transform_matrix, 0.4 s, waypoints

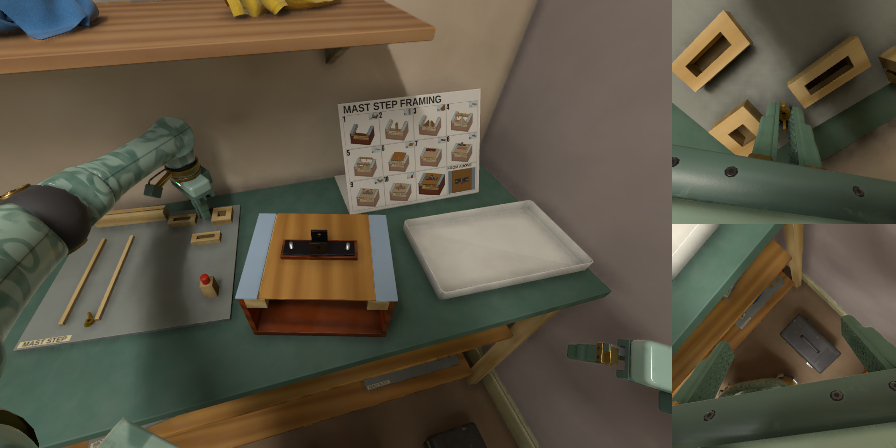R 442 -311 103, 42 1 -91, 0 -100 -1, 110. L 559 530 30, 0 1 -100, 36 93 1, 11. Base. Head 20 46. Camera 165 28 549, 65 24 -72, 34 -94 0
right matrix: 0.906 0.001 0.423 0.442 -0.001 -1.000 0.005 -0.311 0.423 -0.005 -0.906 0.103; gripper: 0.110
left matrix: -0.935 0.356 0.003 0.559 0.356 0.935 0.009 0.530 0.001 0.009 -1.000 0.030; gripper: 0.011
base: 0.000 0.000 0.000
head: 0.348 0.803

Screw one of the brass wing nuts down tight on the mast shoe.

right matrix: 0.906 0.001 0.423 0.442 -0.001 -1.000 0.006 -0.311 0.423 -0.006 -0.906 0.103
left matrix: -0.943 0.331 0.025 0.485 0.332 0.943 0.020 0.424 -0.017 0.027 -0.999 0.113; gripper: 0.000
